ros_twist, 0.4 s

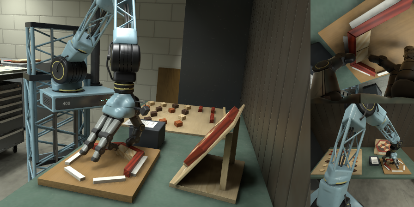R 714 -82 43, 0 0 -100, 13 -99 0, 34, tips 0 -30 158, 30 118 163, 0 27 160, -30 117 163. Base. Camera 1388 -509 361, -76 62 -21, 62 78 6

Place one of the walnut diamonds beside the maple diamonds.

twist: {linear: {x: -0.002, y: 0.001, z: 0.012}, angular: {x: 0.00, y: 0.00, z: 0.00}}
gripper: {position: 0.034}
thumb: {thumb_x: 0.000, thumb_y: 0.000, thumb_z: 0.000}
index: {index_x: 0.000, index_y: 0.012, index_z: -0.009}
middle: {middle_x: 0.000, middle_y: 0.000, middle_z: 0.000}
ring: {ring_x: 0.000, ring_y: 0.003, ring_z: -0.004}
cmd_vel: {linear: {x: 0.000, y: 0.000}, angular: {z: 0.000}}
